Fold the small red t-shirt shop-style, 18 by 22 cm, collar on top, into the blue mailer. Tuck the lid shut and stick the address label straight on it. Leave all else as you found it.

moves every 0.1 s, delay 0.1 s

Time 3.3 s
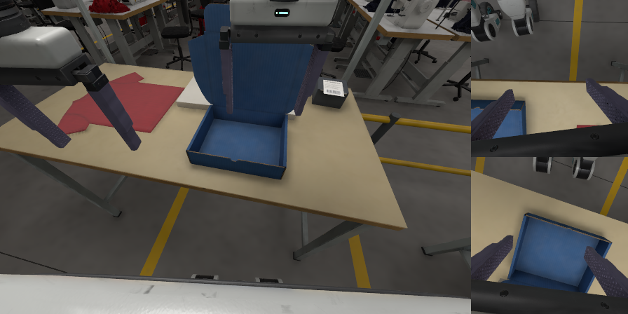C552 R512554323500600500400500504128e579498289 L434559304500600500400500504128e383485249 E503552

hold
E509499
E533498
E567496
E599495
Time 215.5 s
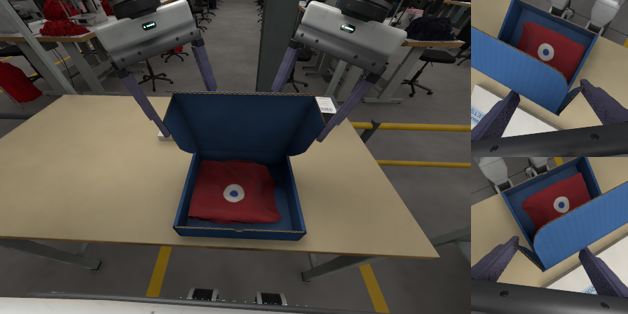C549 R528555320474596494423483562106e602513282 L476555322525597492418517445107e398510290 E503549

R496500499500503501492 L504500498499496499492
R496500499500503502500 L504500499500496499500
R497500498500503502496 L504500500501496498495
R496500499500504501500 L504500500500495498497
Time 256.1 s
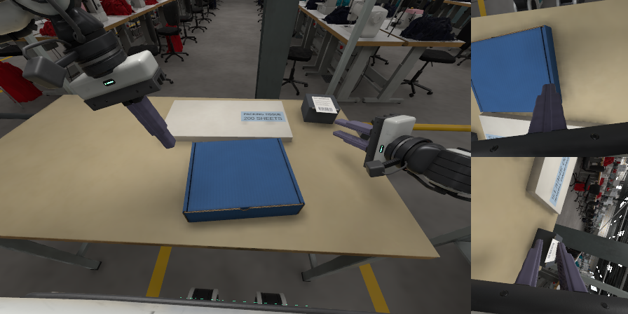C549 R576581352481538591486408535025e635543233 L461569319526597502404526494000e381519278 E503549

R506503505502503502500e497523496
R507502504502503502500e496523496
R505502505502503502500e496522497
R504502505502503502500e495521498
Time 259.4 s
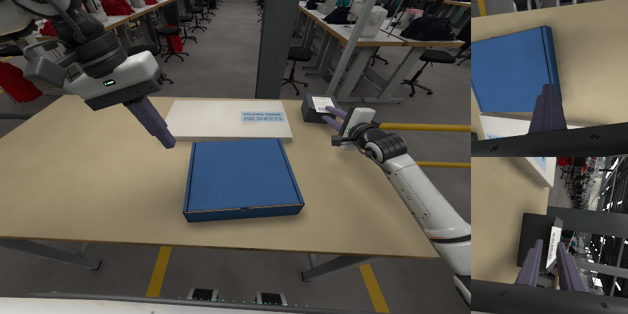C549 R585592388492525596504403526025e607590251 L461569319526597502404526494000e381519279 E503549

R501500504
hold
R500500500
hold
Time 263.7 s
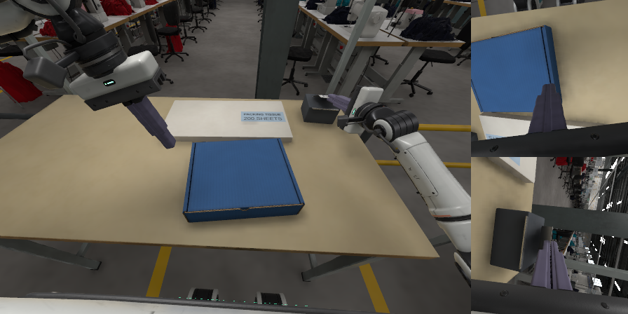C549 R586579393492526596504403526000e608584258 L461569319526596502404526494000e381519279 E503549

R500494502
R500493502
R501494502
R501494501
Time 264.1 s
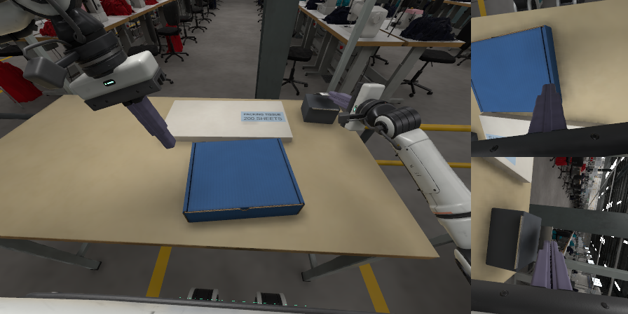C549 R586577394492525596504403526000e608583259 L461569319526596502404526494000e381519279 E503549

R500494501
R500495501
R500497501
hold
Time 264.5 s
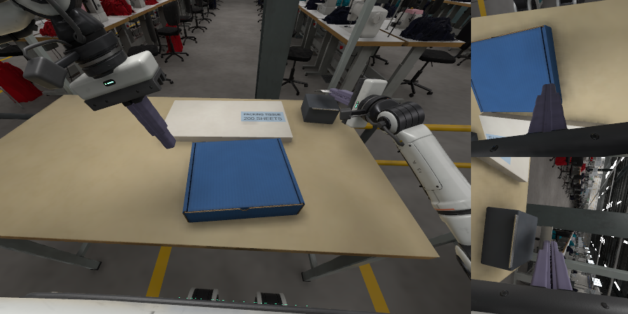C549 R586574394492525596504403526000e608582260 L461569319526596502404526494000e381519279 E503549

hold
hold
R499499495
R498498489
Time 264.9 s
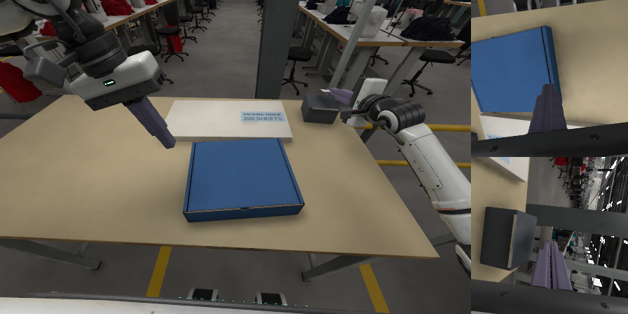C549 R586574394492525596504403526000e608582261 L461569319526596502404526494000e381519279 E503549

R498498486
R497499485500498500500
R495498484500495500500
R494497484500492500500
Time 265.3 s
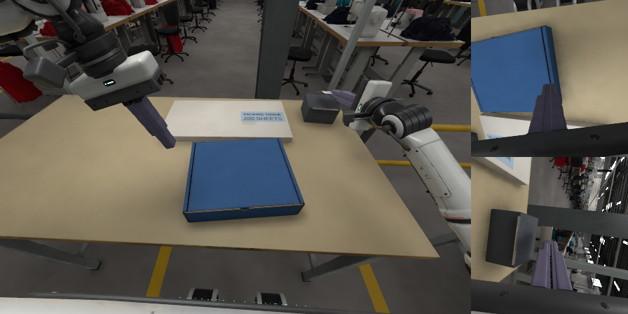C549 R585574389491526596503403526000e611583256 L461569319526596502404526494000e381519278 E503549

R492498483500490500500
R491498482500489500500
R490498482500488500500
R489499481500488500500
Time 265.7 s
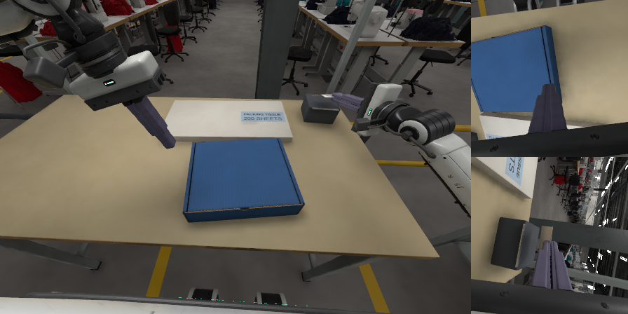C549 R581572381478525594500403526000e619577249 L461569319526596502404526494000e381519278 E503549

R487499481500488500500
R486498481500487500500
R485498481500487500500
R484499481499487500500
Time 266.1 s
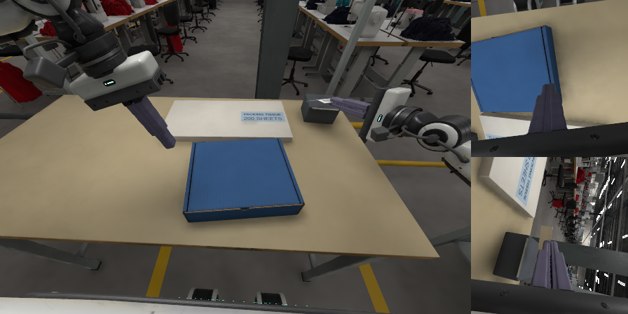C549 R576572373461525588495403525000e627568243 L461569319526596502404526494000e381519279 E503549

R482500481499486501500
R481499481500486501500
R480499481500486500500
R479499481500485500500
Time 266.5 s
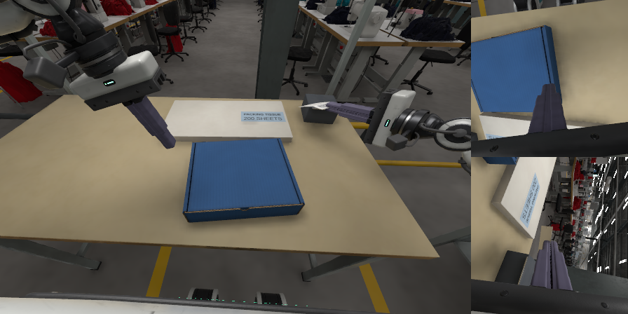C549 R569571364444526579490403524000e628565240 L461569319526596502404526494000e381519278 E503549

R479499481500485500500
R479500481500485500500
R478501482500485500500
R478501483500485500500
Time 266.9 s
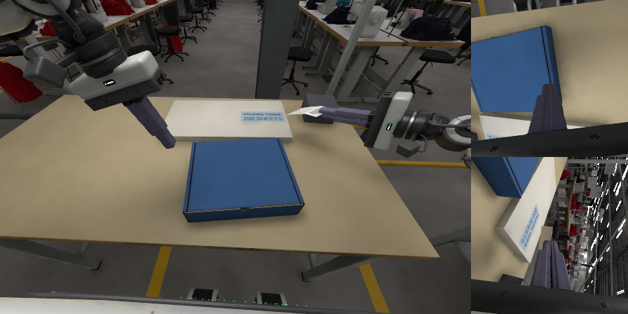C549 R560571356428526565485404522000e626569241 L461569319526596502404526494000e381519279 E503549

R478501483500485500500
R478501483500485501500
R477501484500485501500
R477502484500485500500
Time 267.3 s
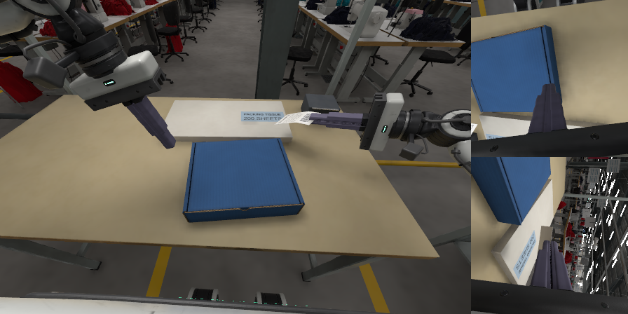C549 R550571348415525547481403517000e623573246 L461569319526597502404526494000e381519279 E503549

R477502484500486499500
R477502485500486500500
R478502486500486500500
R478503486500486500500
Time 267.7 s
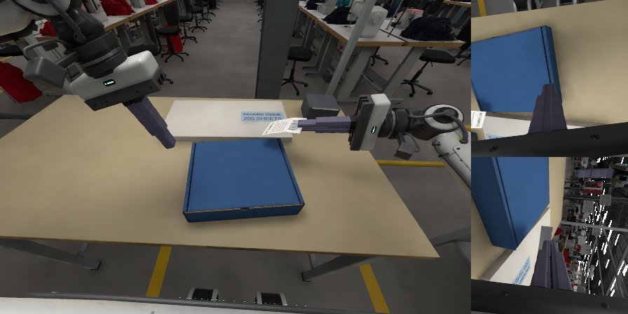C549 R540572341407525527478403512000e619575252 L461569319526597502404526494000e381519279 E503549

R479503486500487500500
R479503486500487500500
R479503487500487500500
R479503488500487500500
